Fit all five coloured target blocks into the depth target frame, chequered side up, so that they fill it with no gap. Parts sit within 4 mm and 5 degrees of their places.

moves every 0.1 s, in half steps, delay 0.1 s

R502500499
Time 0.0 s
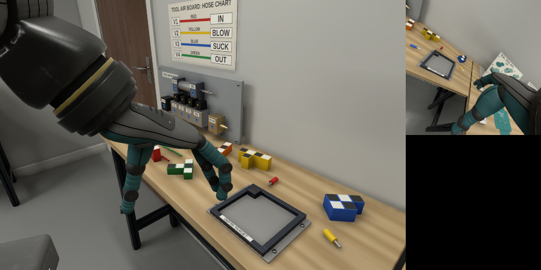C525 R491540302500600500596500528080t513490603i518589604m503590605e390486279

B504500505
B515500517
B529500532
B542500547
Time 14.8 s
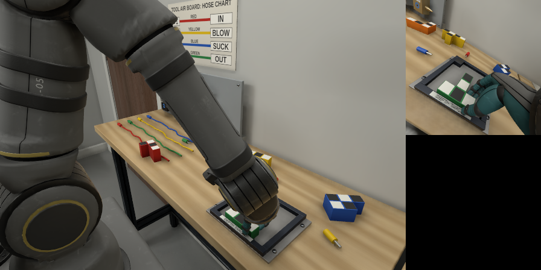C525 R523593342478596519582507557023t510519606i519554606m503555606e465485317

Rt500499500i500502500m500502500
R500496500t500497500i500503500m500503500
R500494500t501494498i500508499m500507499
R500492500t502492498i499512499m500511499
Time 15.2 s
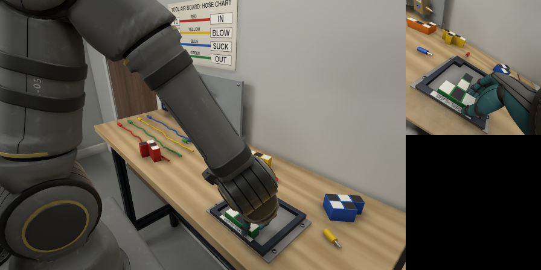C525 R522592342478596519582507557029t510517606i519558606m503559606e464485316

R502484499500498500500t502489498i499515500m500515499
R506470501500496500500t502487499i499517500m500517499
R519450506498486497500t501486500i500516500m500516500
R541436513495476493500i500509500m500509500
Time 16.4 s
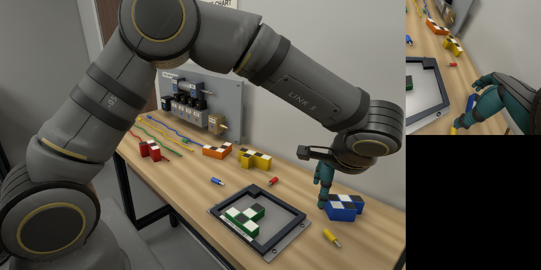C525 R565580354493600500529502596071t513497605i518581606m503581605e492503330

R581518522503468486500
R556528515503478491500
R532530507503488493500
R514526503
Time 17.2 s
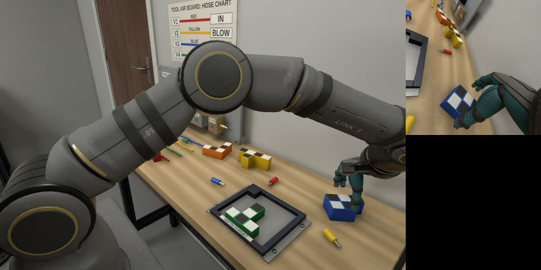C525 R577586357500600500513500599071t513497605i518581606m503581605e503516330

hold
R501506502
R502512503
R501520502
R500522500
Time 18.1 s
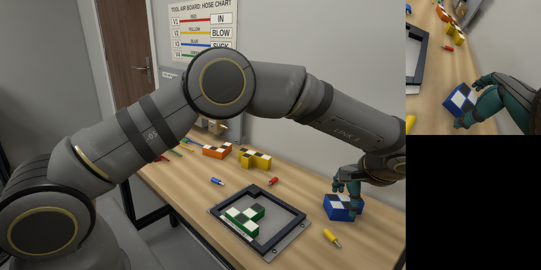C525 R577591357500600500513500599071t513497605i518581606m503581605e504518330

hold
hold
Rt500513500i500491501m500487500
Rt500520500i500486501m500485500
Rt500519500m500485500
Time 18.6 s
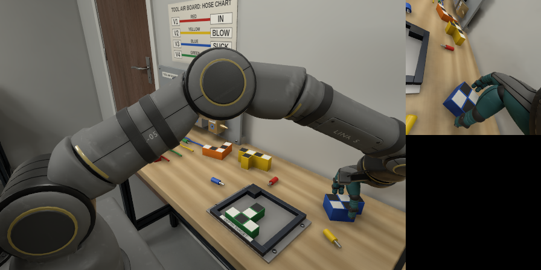C525 R577591357500600500513500599053t513507605i518574606m503572606e504518330

Rt500512499i500491499m500491499
Rt500517498i500492499m500488499
Rt500519497i499490499m500486498
Rt498520497i499487498m501487498
Ri499485498m501488498
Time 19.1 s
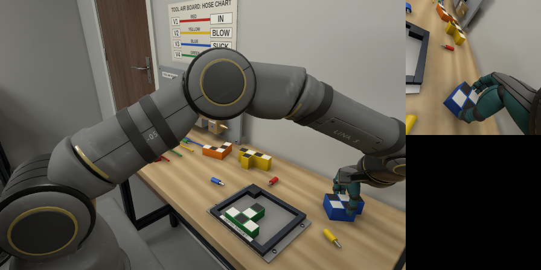C525 R577591357500600500513500599045t512510605i518568606m503568606e504518330

Rt497521497
hold
hold
R500488500
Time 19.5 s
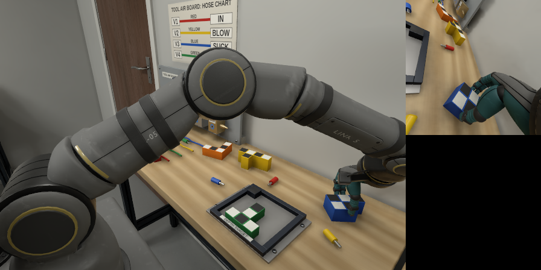C525 R577591357500600500513500599045t508509605i518567606m504568606e504518330

R500472500500504500500
R497450499500518500500
R492434498500536500500e454442515
R477432494500558500500
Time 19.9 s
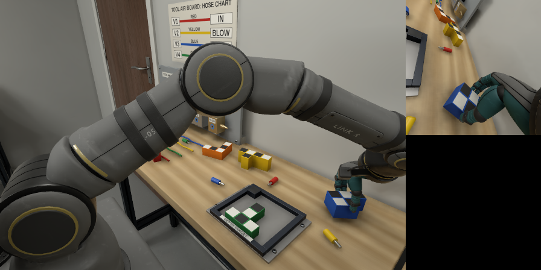C525 R577586357500600500519500598045t508509605i518566606m504568606e500512331

R462442490499574498500
R448460485499582498500
R440476483500584500500
R437488483500584500500
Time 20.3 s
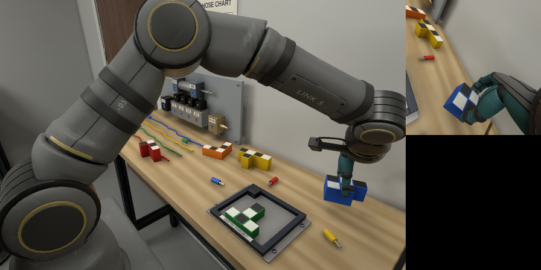C525 R570576355501600500559500581045t508509605i518566606m504568606e483497332

R438496484498586501500
R438500484497586499500e408470518
R441502485497584499500e410490545
R442502487497584499500e405514580
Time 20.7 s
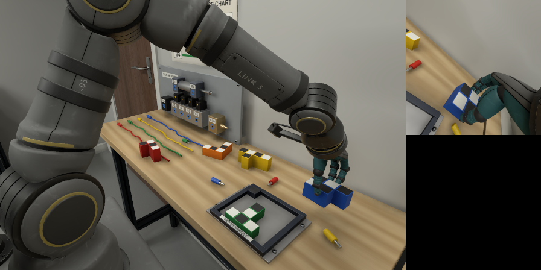C525 R558576352500600499594501534045t508509605i518566606m504568606e467490335

R444500485497584499500e397544615
R444494485497586499500
R444490485496586498500
R442490487496586498500
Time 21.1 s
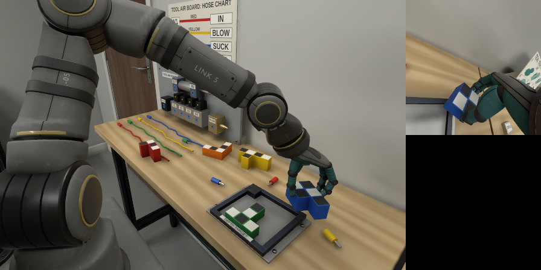C525 R548577349499600499599501489045t508509605i518566606m504568606e449500355

R439494486496586498500
R435500484497584499500
R435506484498580501500
R448516485497568502500
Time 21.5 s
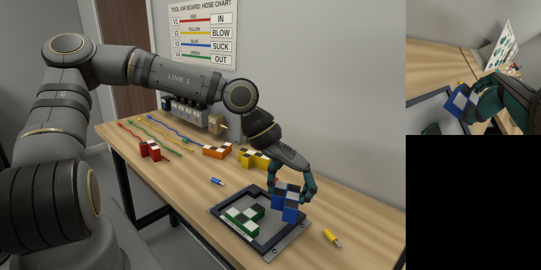C525 R536576346499600499577500436045t508509605i518566606m504568606e437519367

R463526489497552502500
R481530494497530502500
R492526498
hold
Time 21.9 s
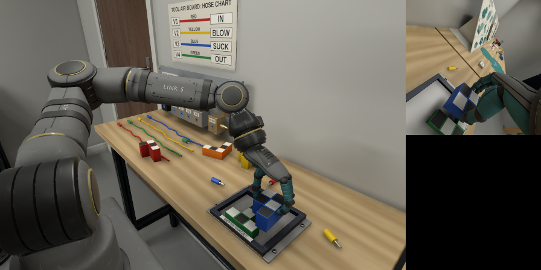C525 R531581345499600499560500420045t508509605i518566606m504568606e436526370

hold
hold
R502500499
hold
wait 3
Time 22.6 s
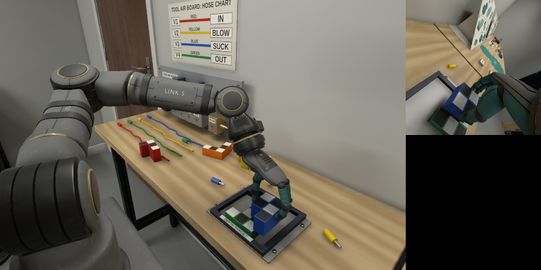C525 R531582345498600498560500420045t508509605i518566606m504568606e436526371

hold
R503500498
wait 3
R502498499500502500500
R503500498500506500500
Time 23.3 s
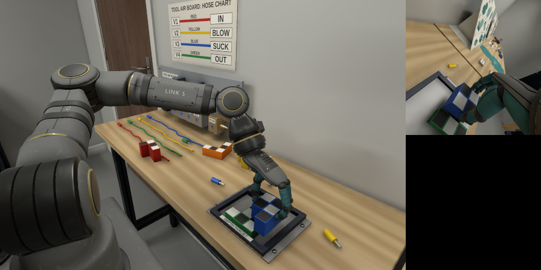C525 R531582345498600498560500420045t508509605i518566606m504568606e436526371

R505502497500510500500
R505506497
R502508496
R501512497500502500500
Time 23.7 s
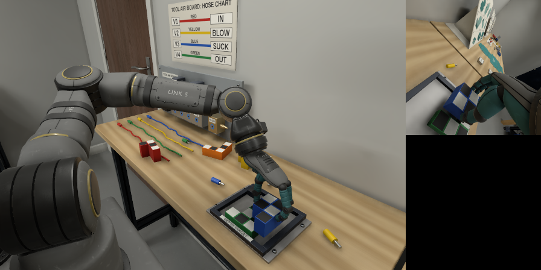C525 R531583344498600498556500417045t508509605i518566606m504568606e438527371

R502512499
R502514499
R501514502
R500514500
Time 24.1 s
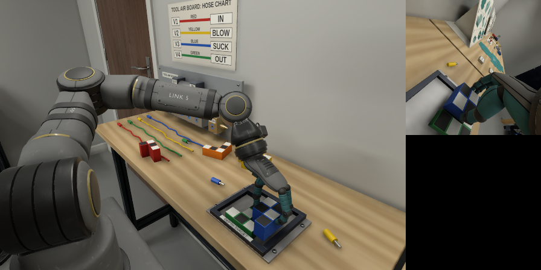C525 R531586345498600498556500417045t508509605i518566606m504568606e438528372

R500512500
R500512500
R500512500
R499512498
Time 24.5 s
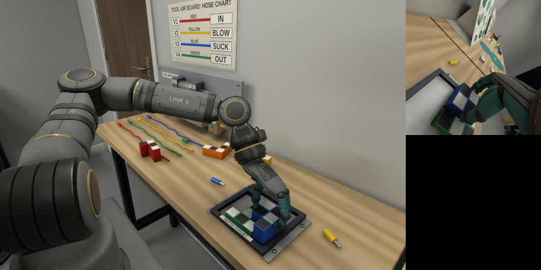C525 R531588345498600498556500417045t508509605i518566606m504568606e438529372

R499512496
R499510496
R501508497
hold
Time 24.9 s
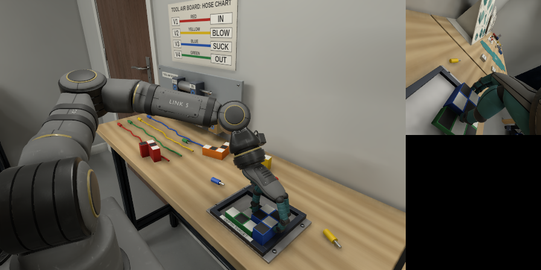C525 R531590344498600498556500417045t508509605i518566606m504568606e438529372

hold
hold
Rt503513499i500493499m500493499
R502498499t501502500i500499500m500499500
R502496499t500499500i500501500m500501500
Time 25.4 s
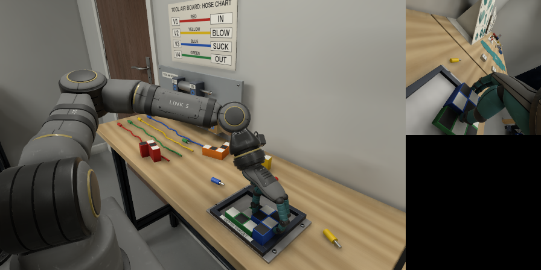C525 R531590344498600498556500417047t508507605i518567606m504568607e438529372

Rt499499500i500502500m500502500e498506501
R502496499t499499500i500502500m500502500
R502496499t499498500i500503500m500503500
R502494499t501492500i500510499m500510499
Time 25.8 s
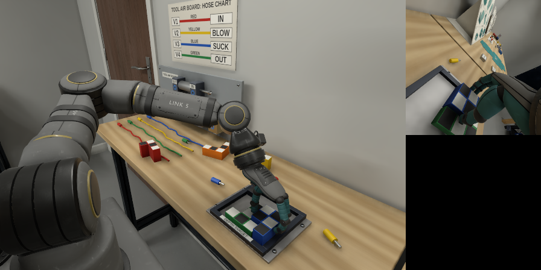C525 R531589344498600498556500417052t507505605i518570606m504571606e438530372

R502492499t503489500i500513499m500512499
R500484500t504492500m500509499
R499474506t504498500i500505500
R494464531502496499500
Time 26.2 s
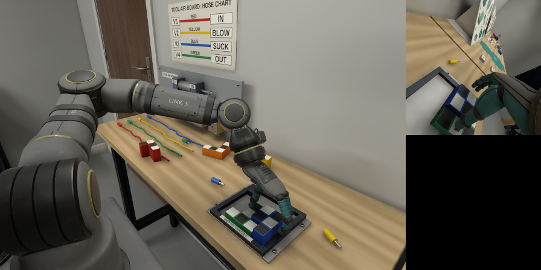C525 R531586345498600498556500417072t511497605i518582605m504581605e437529372

R490462563502492499500
R483472599502486499500
R480486626500482500500
R476496641500480500500e478520500
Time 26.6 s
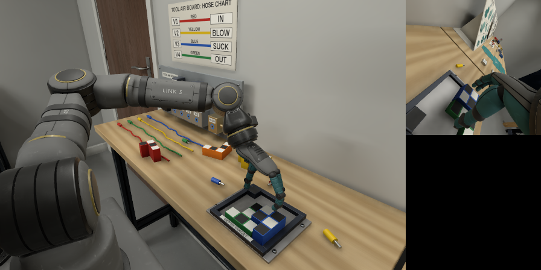C525 R528581360499600499562500421071t512497605i518582605m504582605e432529371

R476500645503480501500e488522504
R475500646503478501500
R475500646503478501500
R474500645503478501500
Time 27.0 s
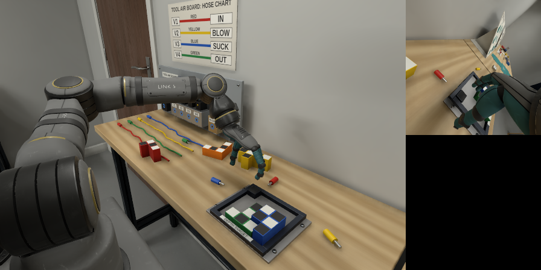C525 R523581389500600499573500431071t512497605i518582605m504582605e431533371

R474500645503478501500
R475500644503478501500
R477500640503480501500e549522515
R479502628504484499500
